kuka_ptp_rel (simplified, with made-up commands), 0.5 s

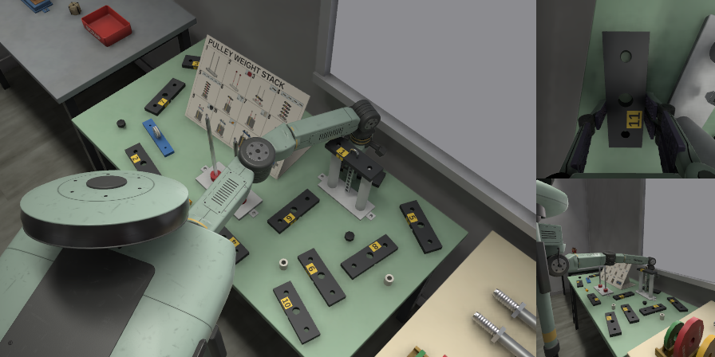R joints 4 90 101 40 81 82 57, 868 -280 18, 0 0 -100, -99 17 0, 55. Torso joints 614. Base. Camera -178 -397 1418, 53 21 -82, 36 -93 -1

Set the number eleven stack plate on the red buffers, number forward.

PTP_REL {A1 -0.83, A2 3.30, A3 -1.16, A4 1.50, A5 -1.05, A6 2.96, A7 -0.56}
GRIP(44.9)
